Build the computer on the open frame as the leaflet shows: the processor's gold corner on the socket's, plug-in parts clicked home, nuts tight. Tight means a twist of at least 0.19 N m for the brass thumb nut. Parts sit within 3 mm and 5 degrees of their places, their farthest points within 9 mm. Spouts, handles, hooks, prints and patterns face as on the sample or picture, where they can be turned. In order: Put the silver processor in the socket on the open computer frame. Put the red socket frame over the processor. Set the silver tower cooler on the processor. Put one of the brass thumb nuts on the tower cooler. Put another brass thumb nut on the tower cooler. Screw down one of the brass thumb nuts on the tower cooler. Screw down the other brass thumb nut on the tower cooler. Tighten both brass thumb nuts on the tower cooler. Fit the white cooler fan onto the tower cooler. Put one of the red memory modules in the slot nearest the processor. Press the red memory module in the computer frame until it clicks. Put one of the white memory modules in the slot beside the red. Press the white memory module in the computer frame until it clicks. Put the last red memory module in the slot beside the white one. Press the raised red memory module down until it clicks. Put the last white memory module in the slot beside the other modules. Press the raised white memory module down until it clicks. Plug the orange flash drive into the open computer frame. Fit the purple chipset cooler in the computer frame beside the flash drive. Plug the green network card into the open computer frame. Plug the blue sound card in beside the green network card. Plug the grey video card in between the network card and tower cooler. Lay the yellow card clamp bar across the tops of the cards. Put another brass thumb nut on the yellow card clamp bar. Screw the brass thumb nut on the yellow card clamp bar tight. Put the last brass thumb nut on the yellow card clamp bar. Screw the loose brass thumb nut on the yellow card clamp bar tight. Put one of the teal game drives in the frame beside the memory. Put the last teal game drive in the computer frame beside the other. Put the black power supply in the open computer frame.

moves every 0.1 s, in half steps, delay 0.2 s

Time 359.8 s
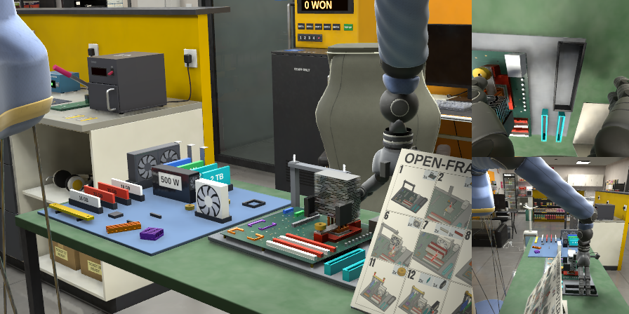C513 R576633612499600502567502426152t500382657i515619660m485618660e555485523

R508504526t500503503e510498554
R520504517
R526502509
R517502497t500504503
R506500495
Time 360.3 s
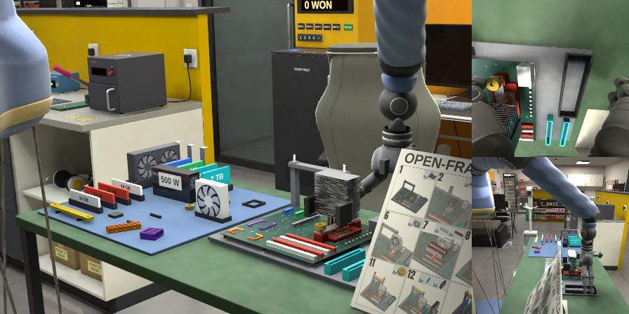C513 R578634618499600502568502427152t500381657i515619660m485618660e556484531

hold
hold
R508500486
R515500476t500505504
R509502467
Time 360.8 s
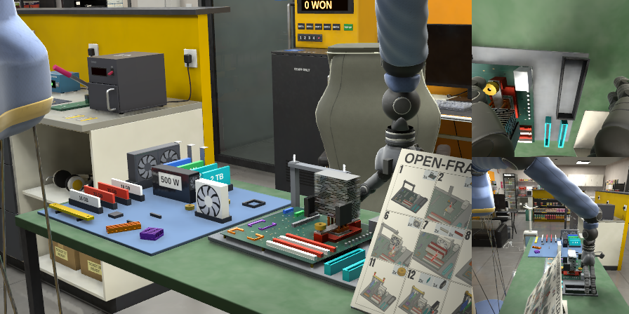C513 R580634618500600501568501426152t500380656i515619660m485618660e556484531

R497502463
R482502467t500507505
R472502474
R466504490
R465504504
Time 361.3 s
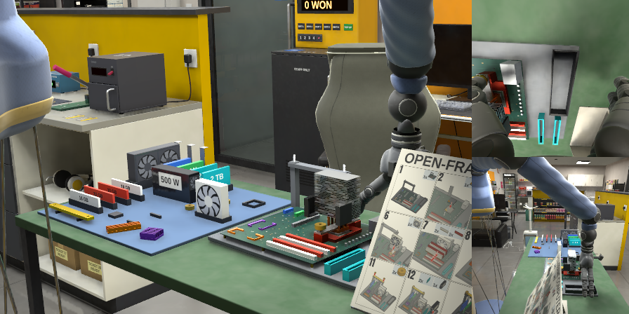C513 R579633611499600502567502425152t500381656i515619660m485618660e555484524

R474504518
R484504525
R497504528
R508504526t500504503
R518504516
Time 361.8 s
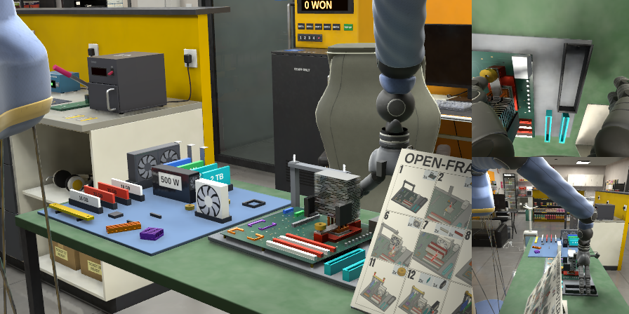C513 R575633615499600503568503426152t500382657i515619660m485618660e555484527

R526502505t500504503
R527502490
R522500477t500505504
R511500468
R497500463
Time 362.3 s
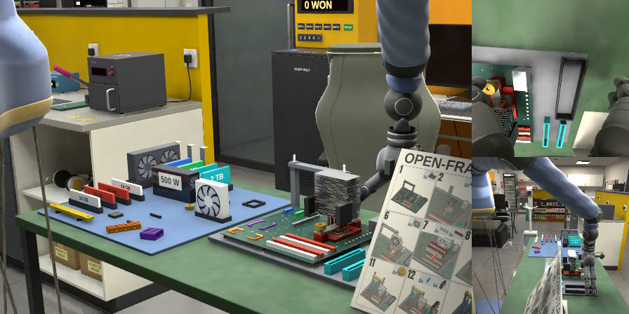C513 R581634617499600502568502427152t500380656i515619660m485618660e556485529

R484502468
R473502475t500506505
R467502491t500506505
R465502504
R473504517
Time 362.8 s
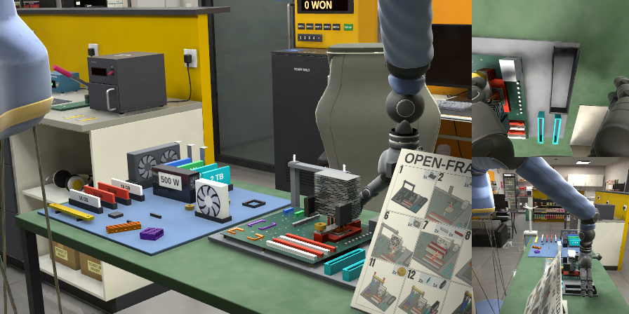C513 R579633611499600502567502426152t500381656i515619660m485618660e555485524

R482504524
R497504528
R509504524t500504503e510498554
R520502517e507498548
R527500507t500504503
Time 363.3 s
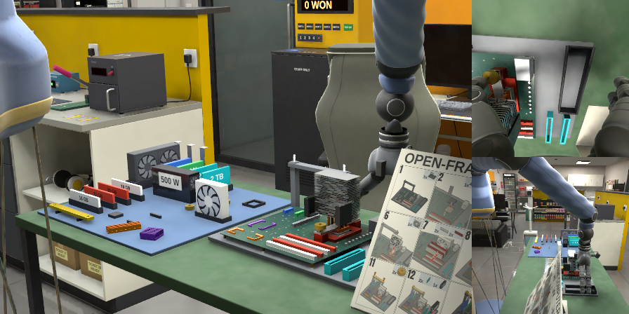C513 R575634616499600502568503427152t500382657i515619660m485618660e556485528

R527502490
R524500478
R511500468
R497500463t500506504
R484500468
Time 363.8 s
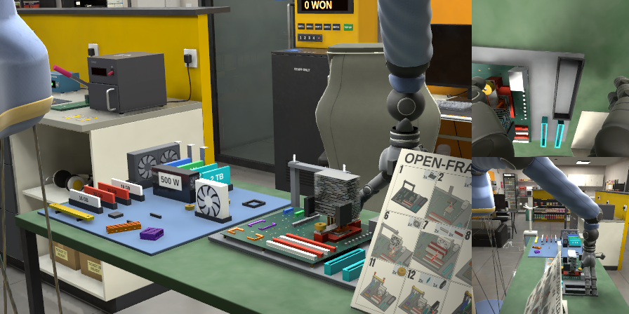C513 R582634615499600502568502426152t500380656i515619660m485618660e556484528

R472502477
R467502491
R466502505
R473504517
R482504524
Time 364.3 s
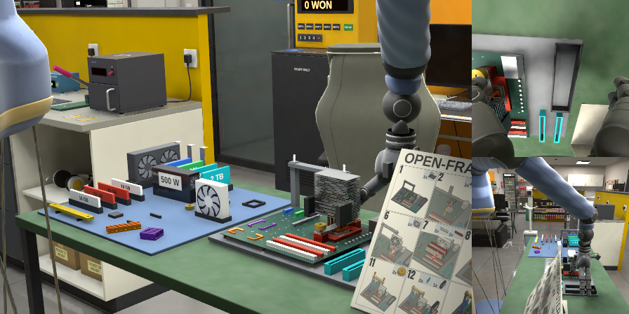C513 R576633611499600502567502426152t500383657i515619660m485618660e555484524

R497504528495498496500
R510502527t500502502
R521502518t500502502
R527502507t500502502
R524500491
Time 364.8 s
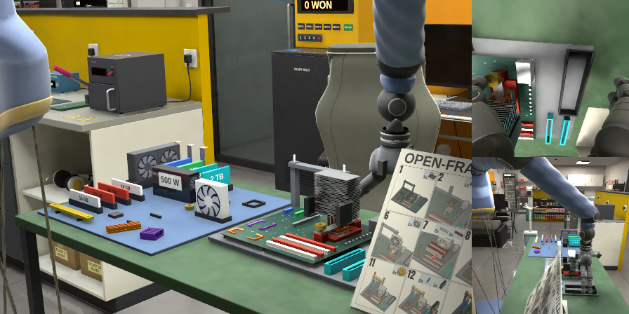C513 R577634617499600502568502427152t500381657i515619660m485618660e556485530

R521498478
R509498467
R499500464
R484500468t500505504
R474500478
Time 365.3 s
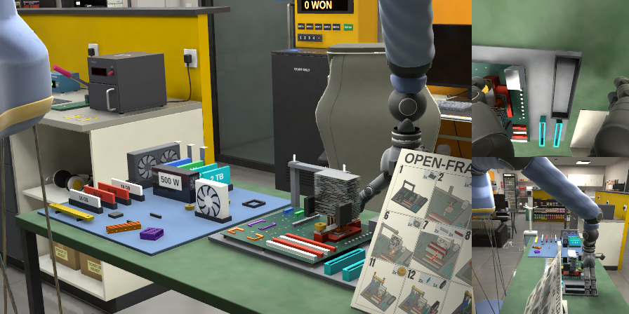C513 R581634614499600501567502426152t500380656i515619660m485618660e556485528

R467502491t500505504
R466502505t500505504
R473502517
R482502524
R495504526
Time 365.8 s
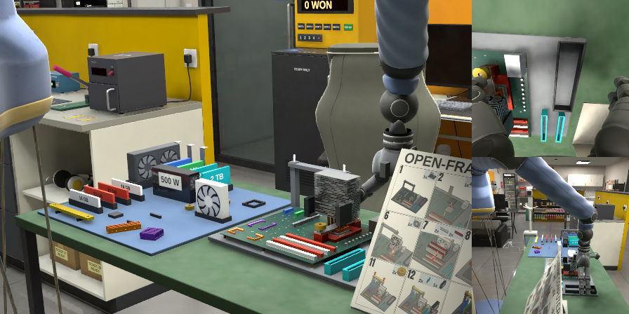C513 R575633612499600502567502426152t500382658i515619660m485618660e555485524

R508504526t500502502e509498552
R521502518e507496545
R530500507e505498534
R527500487e503504517
R522498477t500504503
